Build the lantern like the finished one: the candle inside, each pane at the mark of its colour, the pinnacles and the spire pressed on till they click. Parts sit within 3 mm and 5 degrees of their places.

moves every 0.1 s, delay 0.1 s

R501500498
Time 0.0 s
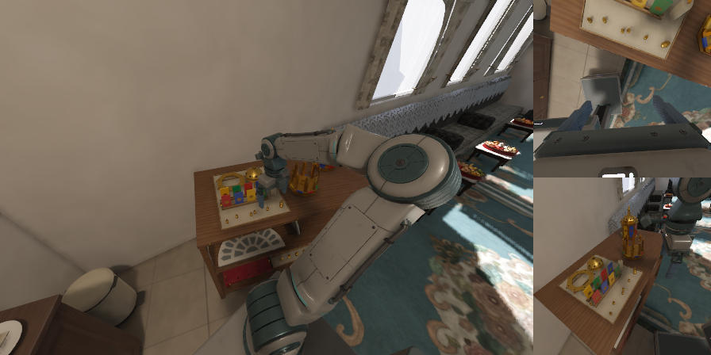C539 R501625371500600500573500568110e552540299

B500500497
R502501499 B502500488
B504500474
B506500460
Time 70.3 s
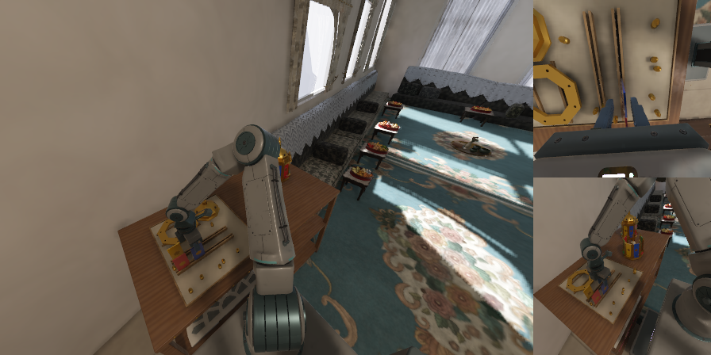C538 R423673351500600501568501427030e493556356

R501508501
hold
hold
hold
R501500501500500500470
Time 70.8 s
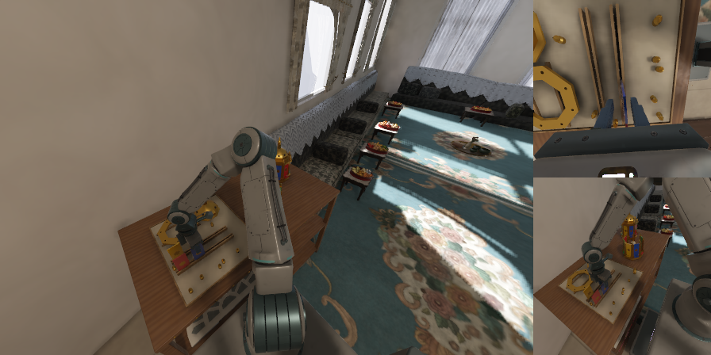C538 R423675351500600501568501427030e492557356

hold
hold
hold
R501494501
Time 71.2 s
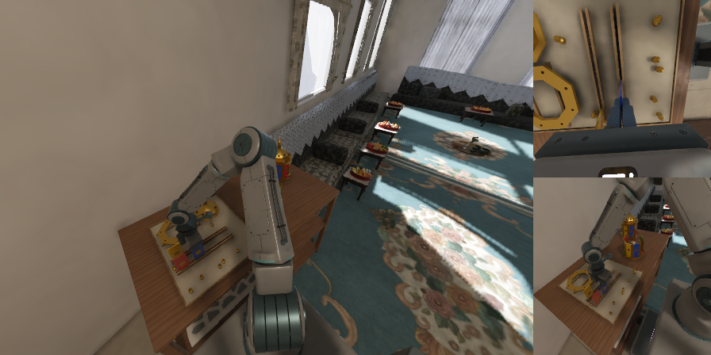C538 R423675351500600501568501427003e492557356

R501483501
R504469505
R509458512499502500500
R516455521499505500500
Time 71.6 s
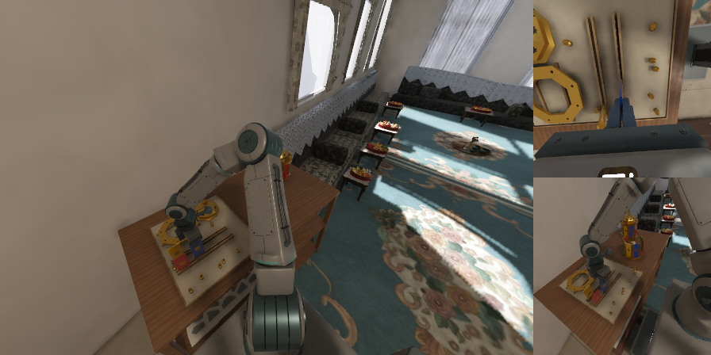C538 R424666352500600501568501426003e496554354

R522460529499508500500
R527467535500510500500
R530473539500511500500
R532477541500511500500
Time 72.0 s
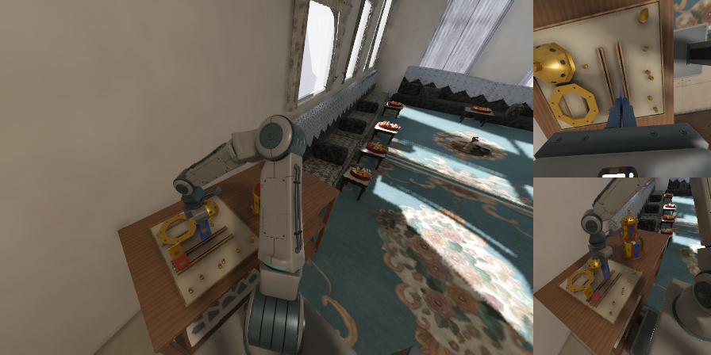C538 R434648366500600500557501418003e511546346

R533481542500511500500
R533484543500511500500
R533485544500511499500
R533487544500510499500
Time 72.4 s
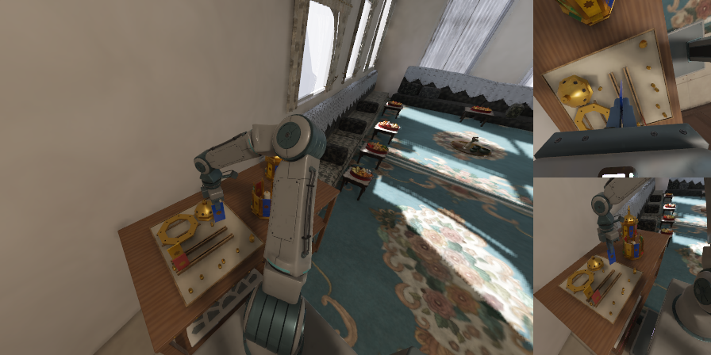C538 R445641381499600500545501411003e518546345

R534489544500510500500
R535490544500511500500
R535490545500511500500
R533491545500511500500
